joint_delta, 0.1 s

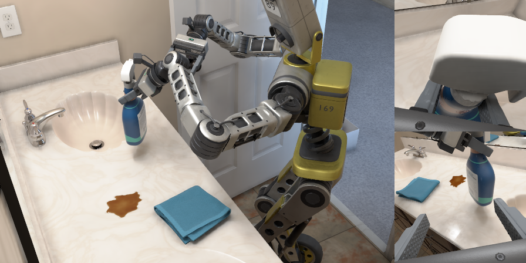R joints 69 24 -44 108 90 -62 165, 428 70 239, 12 92 -37, 99 -9 9, 92. L joints 112 63 -88 117 -119 79 63, 528 280 238, 80 11 -59, 14 -99 0, 44. Torso joints 395. Camera -131 1458 1063, 28 -76 -59, -95 -32 -4

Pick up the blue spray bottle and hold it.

R467432538503393433566500 L500511511514528471461492 T501
